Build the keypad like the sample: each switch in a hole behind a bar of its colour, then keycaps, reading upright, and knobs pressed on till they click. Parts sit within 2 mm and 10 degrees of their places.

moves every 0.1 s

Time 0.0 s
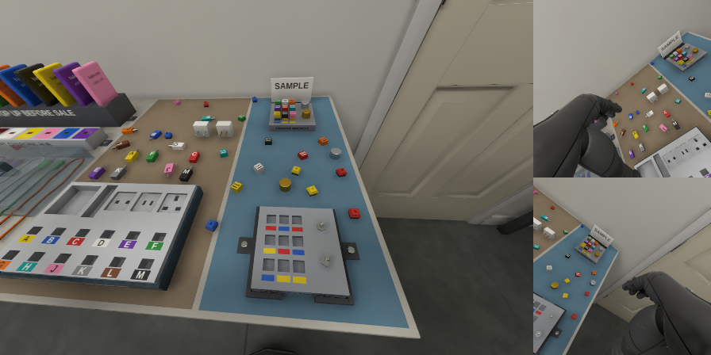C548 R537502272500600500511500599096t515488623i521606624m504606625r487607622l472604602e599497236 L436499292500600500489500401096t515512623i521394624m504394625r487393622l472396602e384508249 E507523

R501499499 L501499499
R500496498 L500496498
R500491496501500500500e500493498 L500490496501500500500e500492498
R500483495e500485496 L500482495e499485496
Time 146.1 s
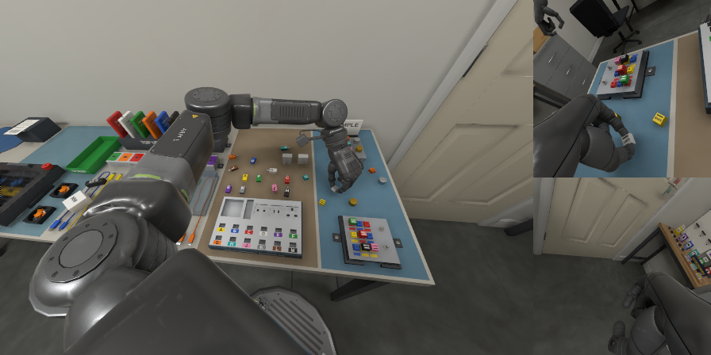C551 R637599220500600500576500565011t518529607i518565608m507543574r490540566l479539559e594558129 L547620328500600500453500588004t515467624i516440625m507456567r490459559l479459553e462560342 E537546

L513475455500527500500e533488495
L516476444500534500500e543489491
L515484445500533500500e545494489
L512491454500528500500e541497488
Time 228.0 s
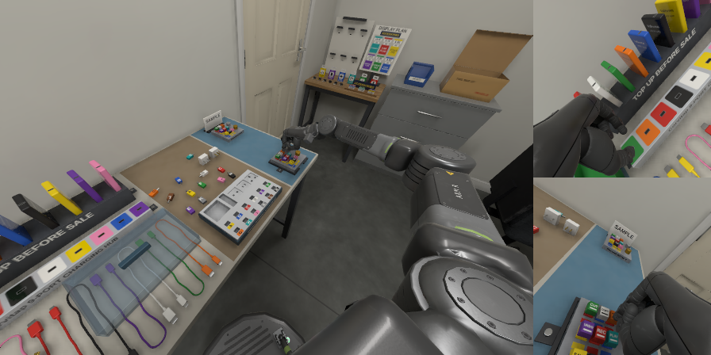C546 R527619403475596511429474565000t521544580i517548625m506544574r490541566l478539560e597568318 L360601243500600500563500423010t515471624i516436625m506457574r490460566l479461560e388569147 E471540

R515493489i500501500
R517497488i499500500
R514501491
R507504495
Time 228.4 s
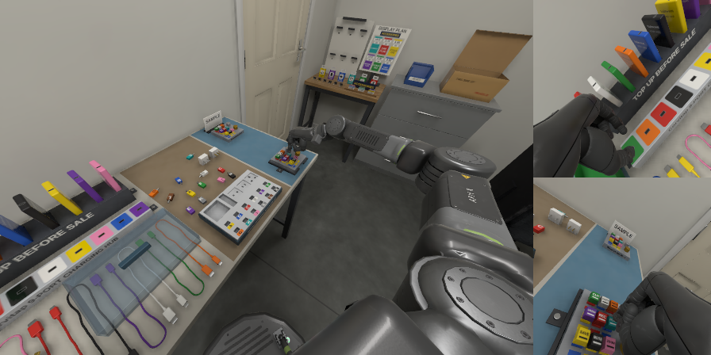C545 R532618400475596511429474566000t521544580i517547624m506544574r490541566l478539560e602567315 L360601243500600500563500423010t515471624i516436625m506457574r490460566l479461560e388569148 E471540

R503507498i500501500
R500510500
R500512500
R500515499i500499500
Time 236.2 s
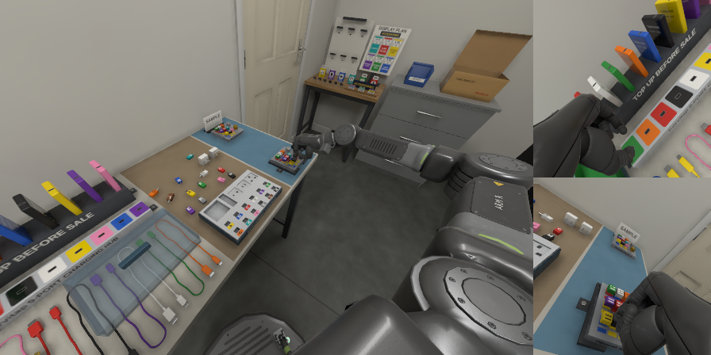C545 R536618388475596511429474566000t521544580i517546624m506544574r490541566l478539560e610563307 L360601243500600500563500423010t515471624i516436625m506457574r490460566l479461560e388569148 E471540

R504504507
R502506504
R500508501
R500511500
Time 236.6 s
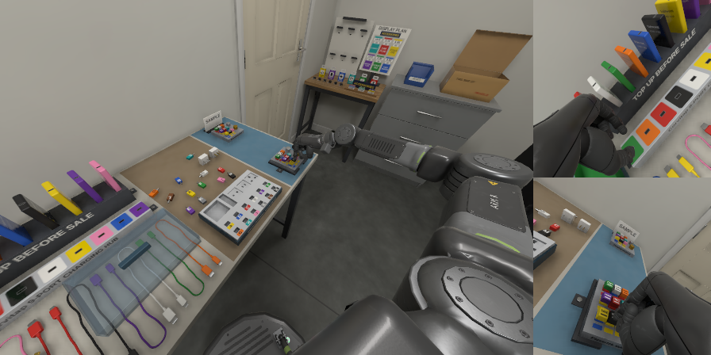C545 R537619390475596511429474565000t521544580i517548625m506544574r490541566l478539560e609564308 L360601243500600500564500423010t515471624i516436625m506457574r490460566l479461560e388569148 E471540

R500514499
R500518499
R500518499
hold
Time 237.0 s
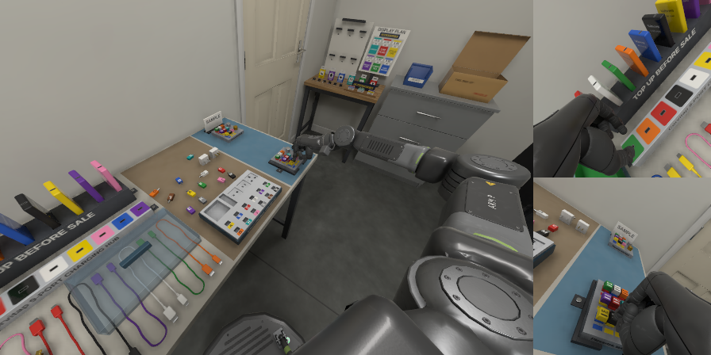C545 R537620392473595513430471565000t521544580i518548625m506544574r490541566l478539560e609565309 L360601243500600500564500423010t515471624i516436625m506457574r490460566l479461560e388569149 E471540

R501519499i499500500
hold
hold
R501513498
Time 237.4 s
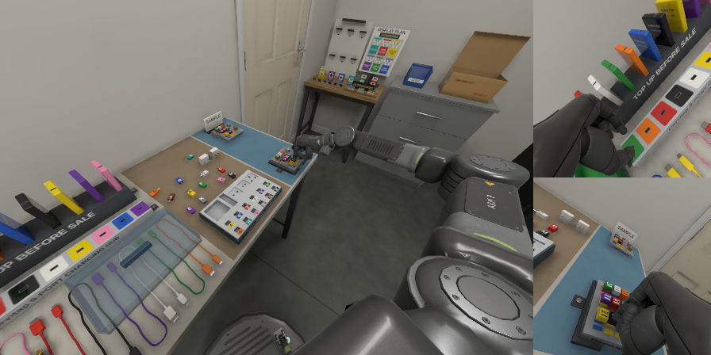C545 R537620392473595513430471565000t521544580i517547624m506544574r490541566l478539560e609565309 L360602243501600500564500423010t515471624i516436625m506457574r490460566l479461560e388569149 E471540

R501507499i499501500
R501500500i499501500
R502495501
R504492504i499503501
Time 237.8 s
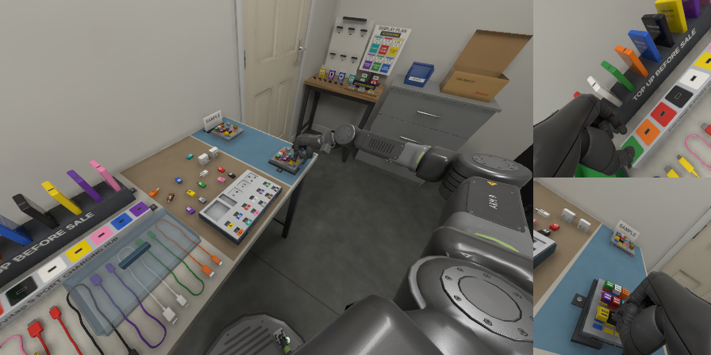C546 R537619390475596511429474565000t521544580i517546624m506544574r490541566l478539560e609564308 L360601243500600500563500423010t515471624i516436625m506457574r490460566l479461560e388569148 E471540

R506492508i499502501
R506497509i500502501
R505502508
R503505505i500499500
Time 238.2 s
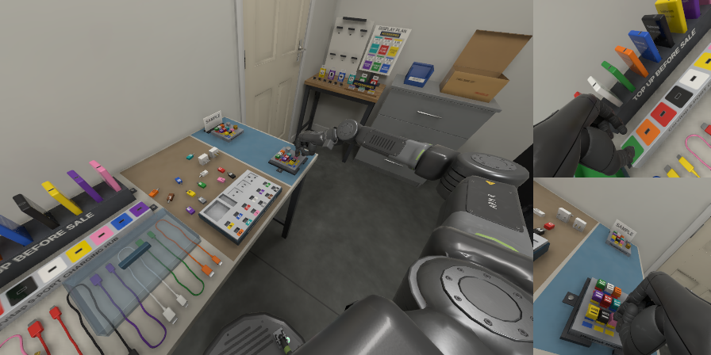C545 R539618393475596511429474565000t521544580i517549625m506544574r490541566l478539560e608565309 L360601243500600500563500423010t515471624i516436625m506457574r490460566l479461560e388569148 E471540

R501507502
R500510500
R500512500
R500516499
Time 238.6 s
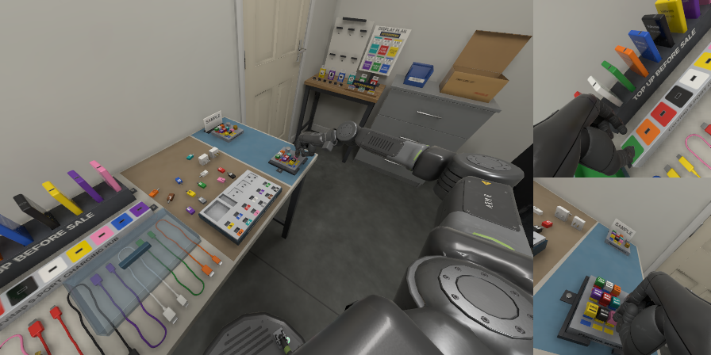C545 R539620395474596512429473565000t521544580i517547624m506544574r490541566l478539560e608566310 L360601243500600500564500423010t515471624i516436625m506457574r490460566l479461560e388569148 E471540

R500519499
R500519499
Ri500502501
hold
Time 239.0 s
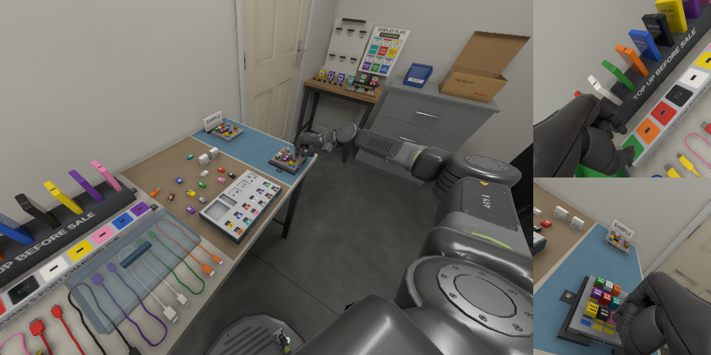C545 R539620396473595513430471565000t521544580i518546624m506544574r490541566l478539560e608566310 L360601243500600500564500423010t515471624i516436625m506457574r490460566l479461560e388569149 E471540

Ri499504501
hold
R500515499
R500509499i499503501
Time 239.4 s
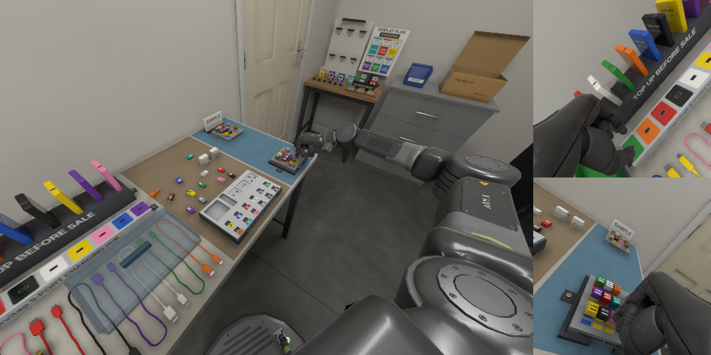C545 R540620396473596513430472565000t521544580i518546624m506544574r490541566l478539560e608566310 L360602243500600500564500423010t515471624i516436625m506457574r490460566l479461560e388569149 E471540

R500502500
R501496501
R503493506i499505502e498495503
R506492515
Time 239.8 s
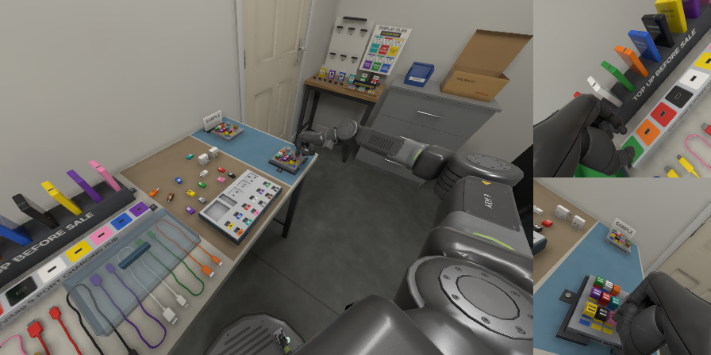C546 R540619395475596511429474565000t521544580i517547624m506544574r490541566l478539560e608565309 L360601243500600500563500423010t515471624i516436625m506457574r490460566l479461560e388569147 E471540

R507495519i500502501
R507500518i500499500
R505504513i500498499
R502506507
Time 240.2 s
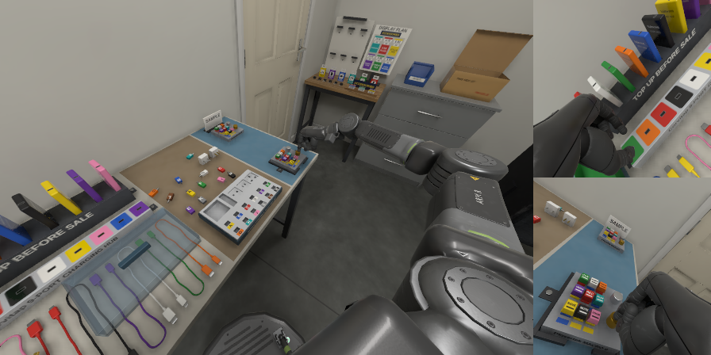C546 R543618402475596511429474565000t521544580i517548625m506544574r490541566l478539560e604566313 L361601243500600500563500423010t515471624i516436625m506457574r490460566l479461560e388569148 E471540

R500508502
R500510499i500499500
R501514499
R501518499
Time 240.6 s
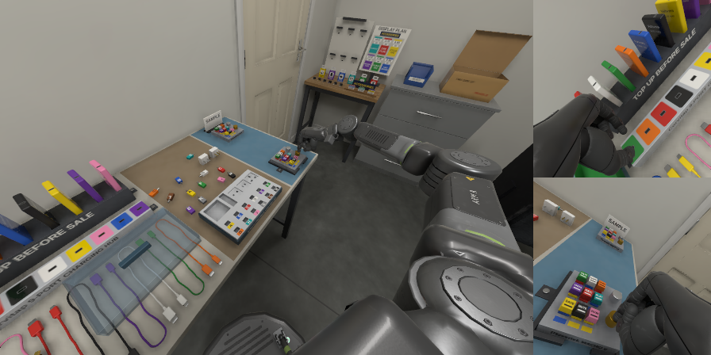C545 R543619403474596512430472565000t521544580i517547624m506544574r490541566l478539560e603567314 L361601243500600500564500423010t515471624i516436625m506457574r490460566l479461560e388569148 E471540

R500520499i500501500
hold
R500519499
Ri500501500
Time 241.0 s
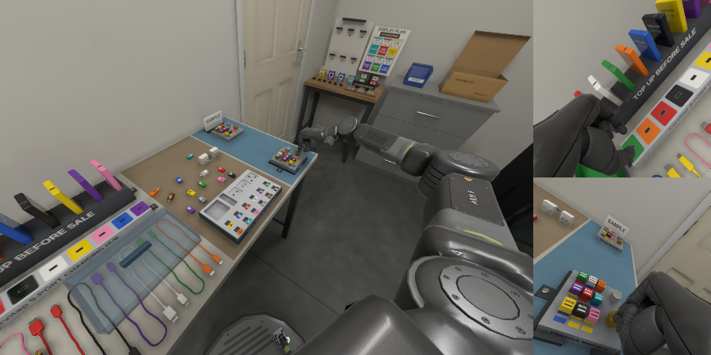C545 R543620404473595513430471566000t521544580i518545624m506544574r490541566l478539560e603568315 L360601243500600500563500423010t515471624i516436625m506457574r490460566l479461560e388569149 E471540

hold
R501518499
R501512499
R500506499
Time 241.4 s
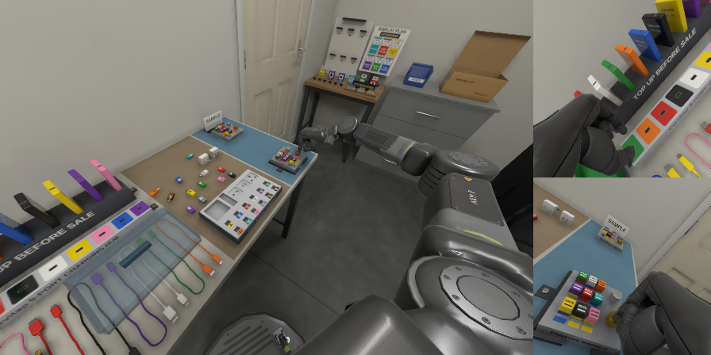C545 R543620404473596512430472566000t521544580i518545624m506544574r490541566l478539560e603567315 L361601243501600500564500423010t515471624i516436625m506457574r490460566l479461560e388569149 E471540

R499500500i499502501
R496495502i499503501
R487493508i499505502
R477493514i499504501
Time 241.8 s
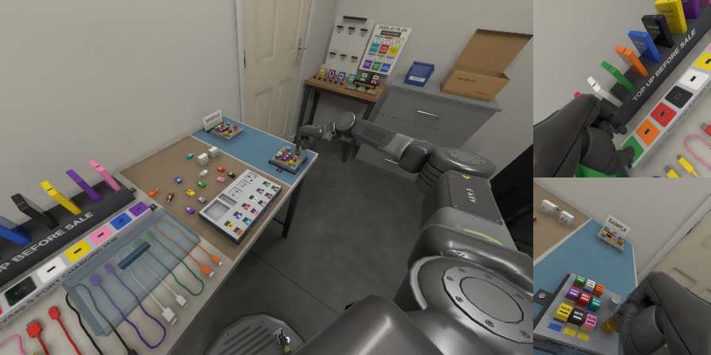C546 R540618405474596511429474565000t521544580i517548625m506544574r490541566l478539560e602567315 L360601243500600500563500423010t515471624i516436625m506457574r490460566l479461560e388569148 E471540

R475497515i500501500
R480501512e482500513
R489505507i500498500
R496507503i500500501
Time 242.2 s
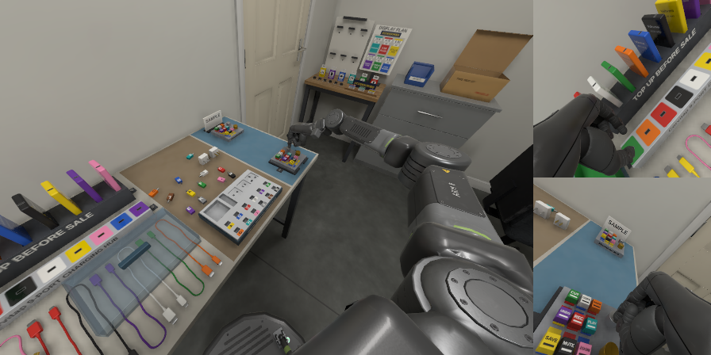C546 R533619409475596511429474565000t521544580i517548625m506544574r490541566l478539560e595567320 L361601243500600500563500423010t515471624i516436625m506457574r490460566l479461560e389569147 E471540

R500509500i500499500
R501512499
R501516499i500499500
R501520499i500501500
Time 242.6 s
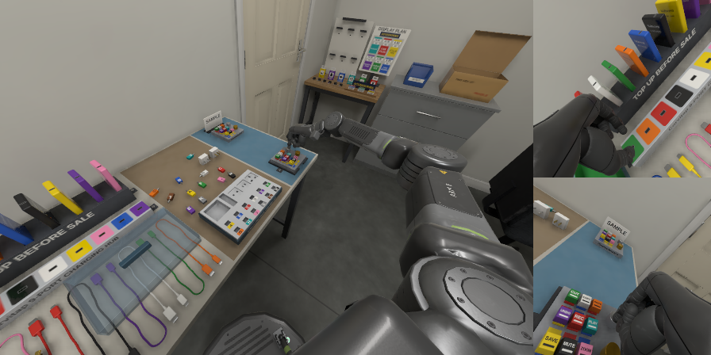C545 R533620410473596512430472565000t521544580i517547624m506544574r490541566l478539560e594569321 L361601243500600500564500423010t515471624i516436625m506457574r490460566l479461560e388569149 E471540

hold
hold
Ri500499500
Ri500501501
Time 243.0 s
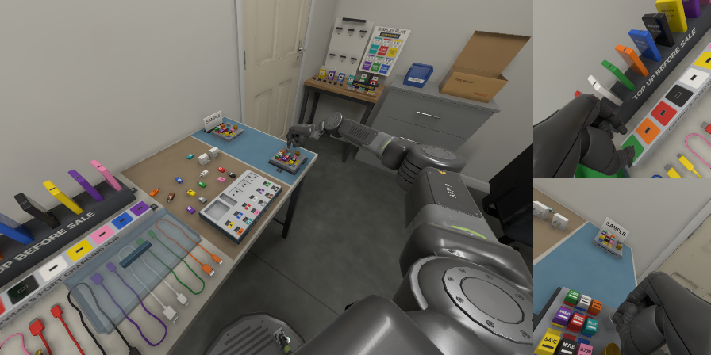C545 R533620411473595513430471565000t521544580i517546624m506544574r490541566l478539560e594569321 L361601243500600500563500423010t515471624i516436625m506457574r490460566l479461560e388569149 E471540

Ri500501501
R502513498i499503501
R501502498
R501491498i499503501
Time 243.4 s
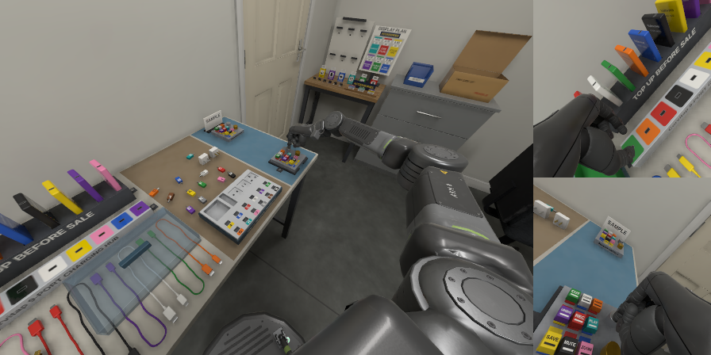C545 R533619409474596511429474566000t521544580i517548625m506544574r490541566l478539560e594569320 L360601243500600500563500423010t515471624i516436625m506457574r490460566l479461560e388569148 E471540

R502481497
R507470487i499500500
R515463471i500499500
R522461459
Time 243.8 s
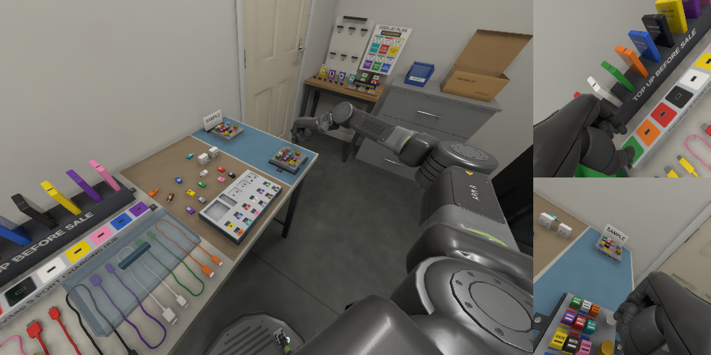C546 R536610404475596511429474566000t521544580i517549625m506544574r490541566l478539560e601564315 L361601242500600500563500423010t515471624i516436625m506457574r490460566l479461560e389569147 E471540

R524463455i500499500
R521470461
R515479471
R508488483
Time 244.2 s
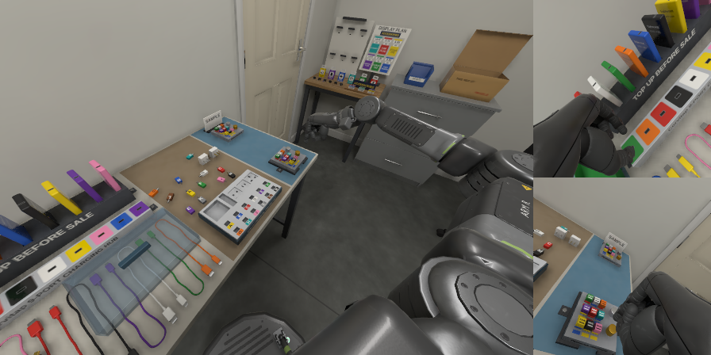C545 R544597388475596512429474566000t521544580i517547624m506544574r490541566l478539560e614559303 L360601243500600500564500423010t515471624i516436625m506457574r490460566l479461560e388569148 E471540

R503495493
hold
hold
hold
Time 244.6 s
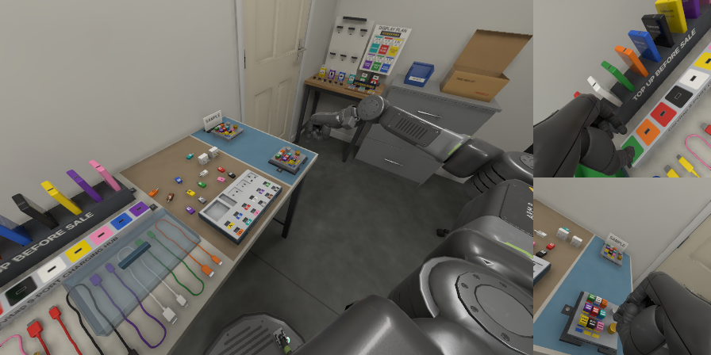C546 R544596387475596511429474566000t521544580i517547624m506544574r490541566l478539560e615559301 L360601243500600500563500423010t515471624i516436625m506457574r490460566l479461560e388569148 E471540

hold
hold
R499500500
hold
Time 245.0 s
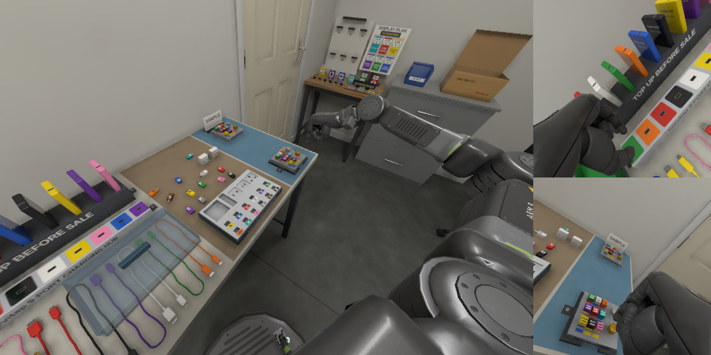C546 R544596387475596511429474566000t521544580i517547624m506544574r490541566l478539560e615559301 L360601243500600500563500423010t515471624i516436625m506457574r490460566l479461560e388569148 E471540

hold
hold
hold
hold
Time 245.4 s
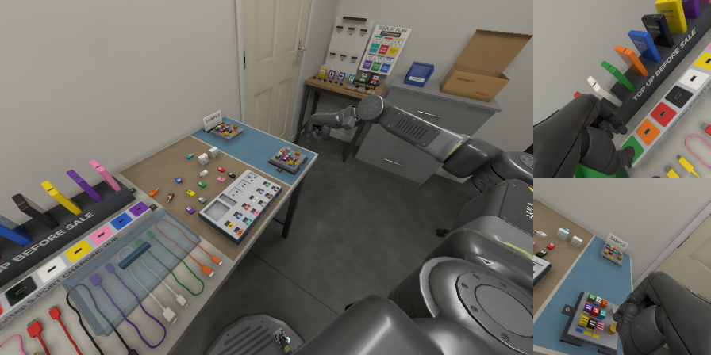C546 R544596387475596511429474565000t521544580i517547624m506544574r490541566l478539560e615559301 L360601243500600500563500423010t515471624i516436625m506457574r490460566l479461560e388569148 E471540

done
